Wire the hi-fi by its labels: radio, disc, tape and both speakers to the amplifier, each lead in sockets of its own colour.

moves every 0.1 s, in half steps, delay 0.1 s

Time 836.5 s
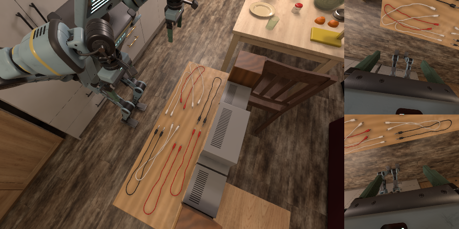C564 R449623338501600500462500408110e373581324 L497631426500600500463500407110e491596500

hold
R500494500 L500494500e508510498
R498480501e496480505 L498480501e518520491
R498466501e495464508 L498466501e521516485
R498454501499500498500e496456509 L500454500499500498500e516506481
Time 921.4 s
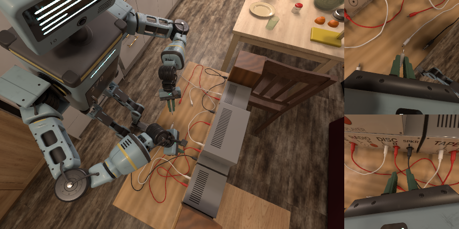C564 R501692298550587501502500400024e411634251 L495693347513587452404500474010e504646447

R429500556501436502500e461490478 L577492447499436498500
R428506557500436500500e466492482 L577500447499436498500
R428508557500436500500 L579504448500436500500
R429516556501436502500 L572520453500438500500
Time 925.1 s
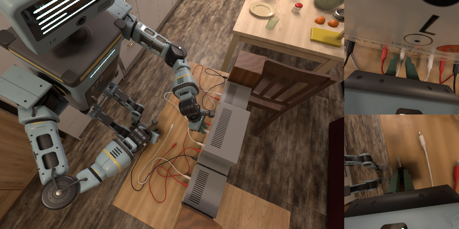C564 R468710324523586545589500454013e403639248 L536703322546587480459500409022e498651409

R503492498 L497490502
R509480496 L490480510500502500500
R525462490498508501500 L477468523500512500500
R544448479498520501500 L467464540500524500500e524488563
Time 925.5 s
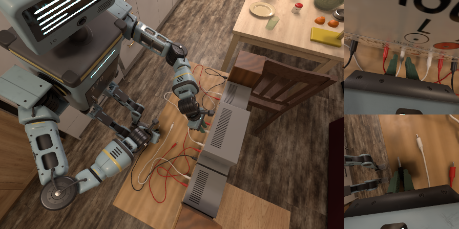C564 R470706322524587544588500452013e404637248 L533699324545587478456500410022e500650413

R562446470500528500500 L461466553500538500500e527486588
R569454460502534499500 L457476561500550500500e521488602
R562462442500540500500 L454484568500558500500
R550468424500542500500e489476491 L455490572500562500500
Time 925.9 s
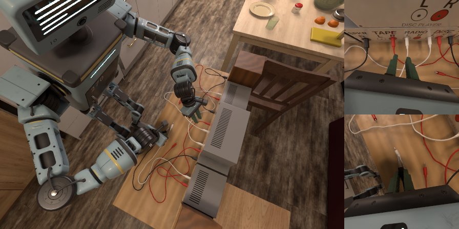C564 R484696313534587537573500432013e406632248 L524693337535586464428500431022e504647434

R531476411500542500500 L455496575501564502500
R516484404499542498500 L455500575501564502500
R503490398499542498500 L457504576500562500500
R495492397500542500500 L457510576500562500500
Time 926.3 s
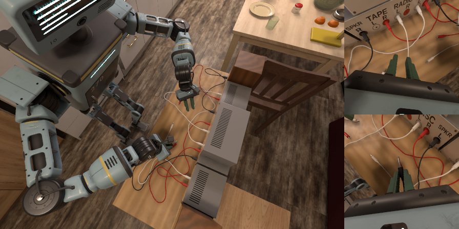C564 R488692292544586524548500412013e398629244 L515692354515586452404500471022e503644457

R487494397500540500500e447488483 L457518576500564500500
R483498398500540500500e452488487 L461526573500562500500
R480500400500542500500e454494490 L467536562500558500500
R477500399500542500500e455494492 L474542547502552499500
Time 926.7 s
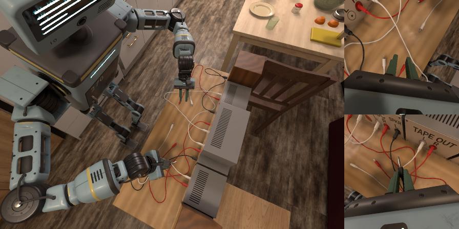C564 R485691270549586510518501402013e387627241 L506698369492586450401500517022e498641472

R477502397498542501500 L484540530502536499500
R477502397498542501500 L491532516501522502500
R477506399500542500500 L496520508
R478510401499540498500 L498510504500504500500
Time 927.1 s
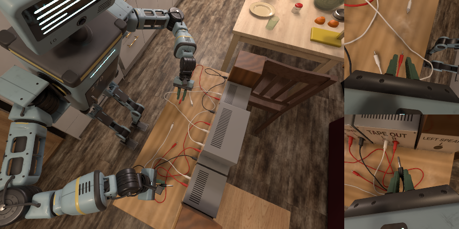C564 R480691247549587494486501401013e378627240 L503704374482586453406500535022e496643474

R481520406499538498500
R488532416500536500500e500504500
R503542437498526501500
R520542459498516501500
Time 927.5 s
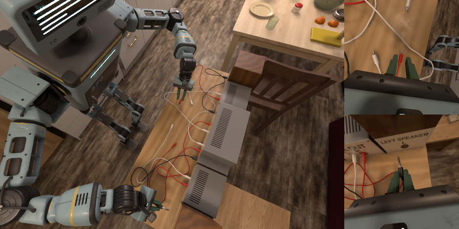C564 R477698229546587481462500407013e378628240 L503705374482586453407500536022e496643474

R526532477
R523518487500502500500
R514506493
R508502497
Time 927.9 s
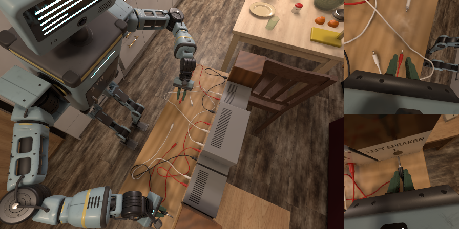C564 R482703225545587479459500409013e384631241 L504705374482586453407500536022e496643474

hold
hold
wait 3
R503502498
R507502495
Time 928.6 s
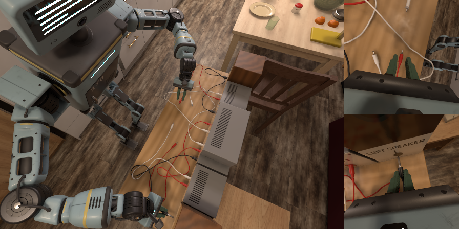C564 R482703225545587479459500409013e385631241 L504705374482586453407500536022e496643474

R511502495
R515500494
R517500493
R519500492502500499500
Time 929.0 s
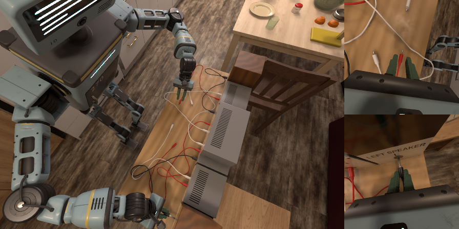C564 R485703224545587479459500409013e388632242 L503705374482586453407500536022e496643474

R519500492
R522498492
R523498491
R525498490
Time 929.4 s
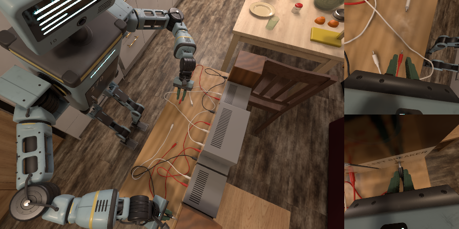C564 R488703222544587480458500409013e391632243 L503705374482586453407500536022e496643474

R530498487
R534498486
R529498490
hold
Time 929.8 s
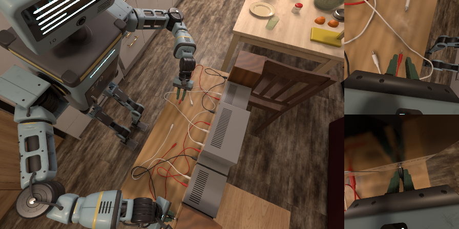C564 R490703221543588480459500409013e395633244 L503705374482586453407500536022e496643474

hold
R509498499 L504514499500502500500
R501498502 L506526498
L504528499
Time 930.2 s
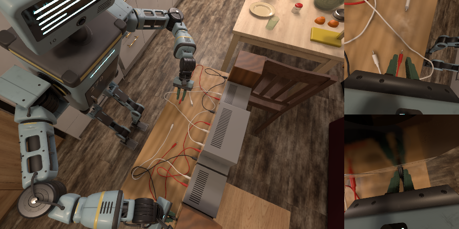C564 R491703221544588480458500409013e394633243 L504707374482586453407500537022e496644473

R501498502 L500520500
L498514501
R502498503499500498512 L500510500500502500478e502496496
hold
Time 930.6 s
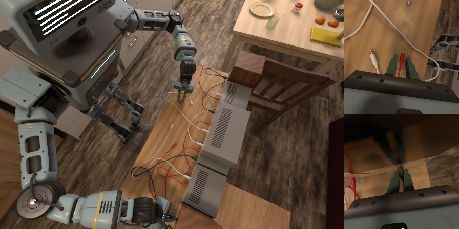C564 R491703221545587480458500409013e394633243 L504710374482586453407500537022e496645473

L500508500502500499500
hold
R499500498500500500497 L503506498
R493490505 L502496499
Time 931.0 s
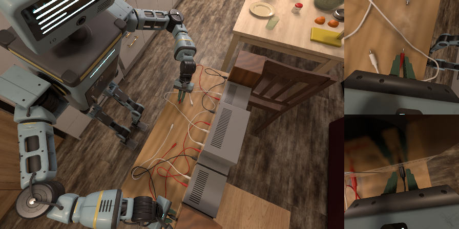C564 R491703222545587479458500409024e393633243 L504710374481587454407500537010e496644472

R490476517499498498500 L502482496500498500500
R485466545499486498500e473480489 L504458485500486500500
R479462572500472500500e463476489 L508440473500472500500
R480464591500456500500e464480491 L512438458500460500500
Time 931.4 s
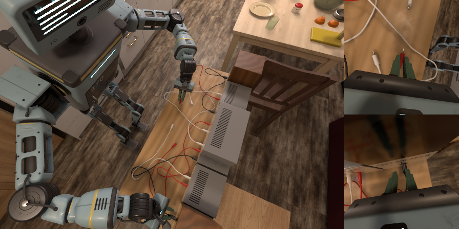C564 R488697229547586482465500406022e387629241 L505704372485587453405500530010e498642472

R483470602501446502500e471484493 L516444443500450500500
R483478606501440502500 L519458429500442500500
R484480608500440500500 L522470422498440501500
R486482610500440500500 L524482418498440501500
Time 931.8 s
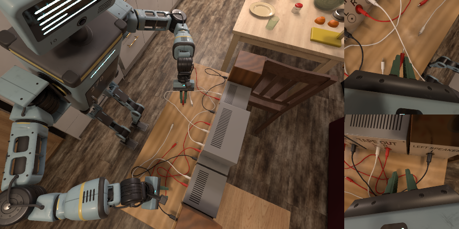C564 R484691251550586502505500400022e382626240 L508693358504587451400500492010e502642460

R486484610501440502500 L524488418500438500500
R487486608503440501500e516492501 L524494418500438500500
R487486608503440501500e524494503 L524500418500438500500
R487488608500442500500 L524504418499438498500
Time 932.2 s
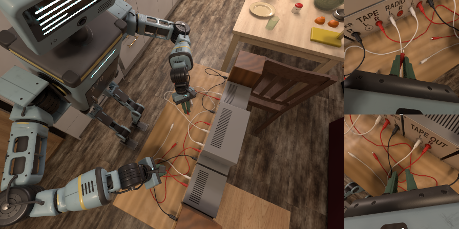C564 R481687275544586524548500412022e385626240 L514691340526587458414500448010e504647438

R485490605500442500500 L525508420499438498500
R486490590501440502500 L525520427500442500500e478510387
R489492573501442502500 L525534434498448501500e472508396
R494496551502452499500 L529542451500462500500
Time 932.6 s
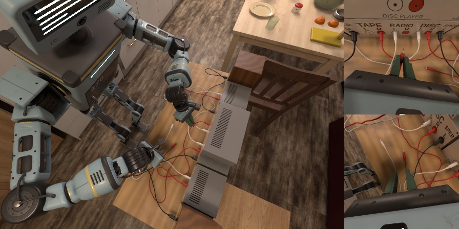C564 R478685296529587540581500441022e394627243 L519694323542587473445500416010e500649413

R494498531502464499500 L533546470500478500500
R496498515500480500500 L532534483500490500500
L526520489500496500500
L517508493
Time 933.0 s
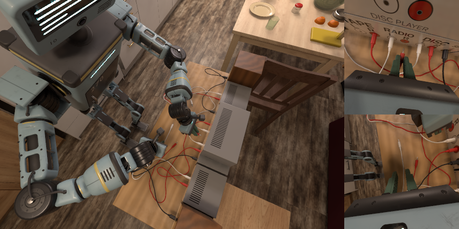C564 R477685302520586546592500461022e398628244 L526702317546587480459501409010e496651404

L508504497
L502502499
hold
hold
hold
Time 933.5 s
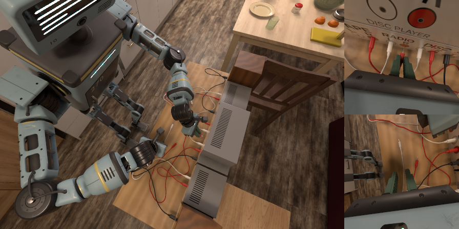C564 R477685302520586546592500460022e398628244 L527703316546587480459500409010e496651404

hold
L506500498
L509500496
L513500494
L514500493
L519500492
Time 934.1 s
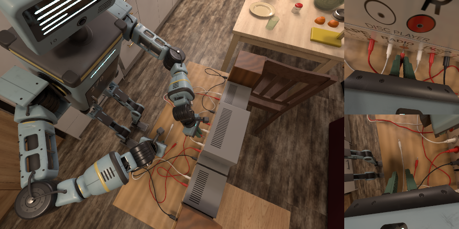C564 R477685302520586546592500460022e398628244 L530703315546587480459500409010e495650402

L520500491
L522500490
L525500490
L519500492
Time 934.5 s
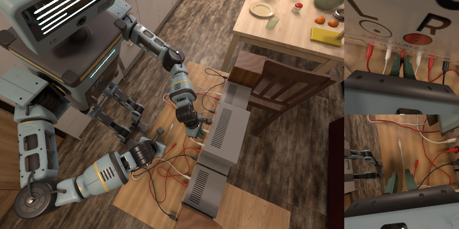C564 R477684302520587546592499460022e398628244 L532703314545587481459501409010e494649400

L520500494
hold
hold
L508500497
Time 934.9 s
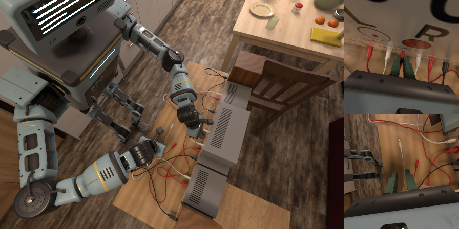C564 R477684302520587546592499460022e397628244 L532703314544588481459501409010e494649399

L501500502497500495512
L498500501
L497502502
hold
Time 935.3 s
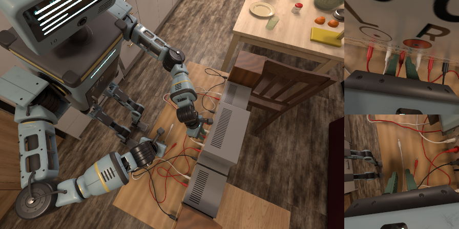C564 R477685302520586546592500460022e398628244 L533703314545587480459500409022e495650401

R501500502 L498498501
R507504510 L495490506
R510506522 L491478518
R518512541e533502513 L489466544500508500500e530490557
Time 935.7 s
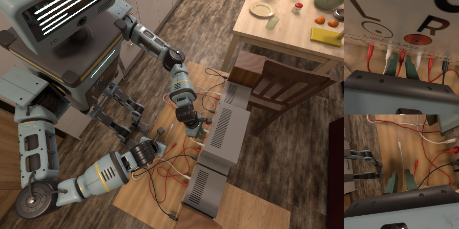C564 R478685303520586546592500460022e400628244 L531701315546587480459500409022e496650403

R526516555500502500500e548504520 L489462568500518500500e540488589
R531520563e554510526 L491466586500526500500e537490610
R533526565e558514531 L494472594500534500500e528490622
R533532565 L495476595500536500500e520486625
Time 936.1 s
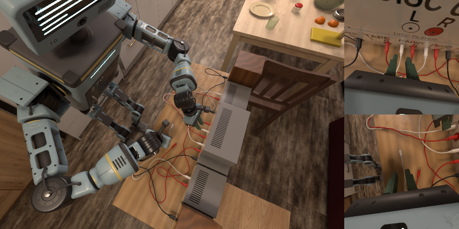C564 R484689315520586546592500460022e411630250 L529693330543586473446500416022e503647426

R530538562 L496480597501536502500
R525546553500502500500 L499484598501538502500
R521548541 L499486598500538500500
R514540527 L499488598500538500500
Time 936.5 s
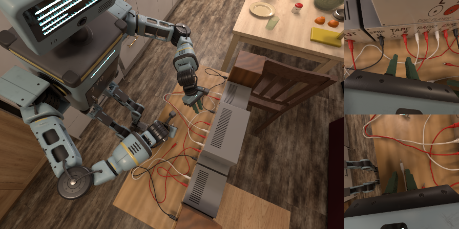C564 R490698328520587546591500459022e421636257 L529689351533586462425500434022e504644452

R507530514 L499488598501536502500
R503518505 L501488597501536502500
R501510502 L503490595500536500500e465464594
R500504500 L500492585500536500500
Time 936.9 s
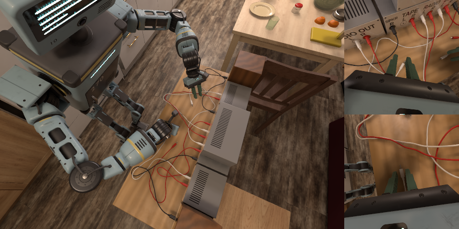C564 R492704331521586546591500459022e422639259 L529687373521587455409500457022e497637475

L500492570500536500500
L501496548500530500500
R500500500 L500498529502522499500
L499500513502514499500
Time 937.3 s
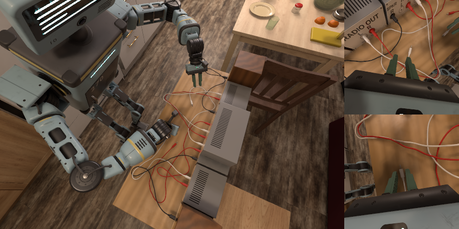C564 R491704331521586546591500459022e422639259 L529685386510586450402500480022e492634484

hold
hold
hold
R498512497500498500500
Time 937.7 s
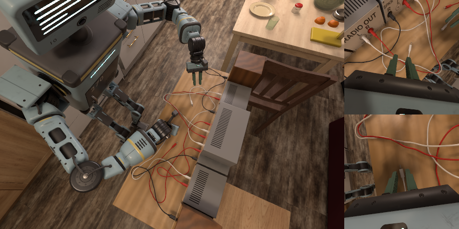C564 R491704331521586546591500459022e422639259 L529685387508587450401500484022e492634485

R497524495500494500500
R497526495
R499520498
R500514500
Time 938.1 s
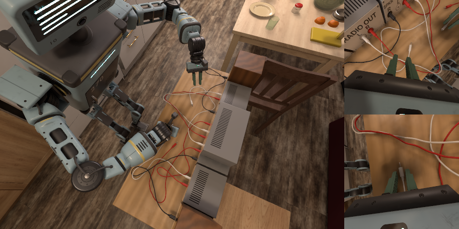C564 R491709330519587546592500462022e422641260 L529685387508587451401500484022e492634485

R500508500500500500478
R500504500
hold
hold
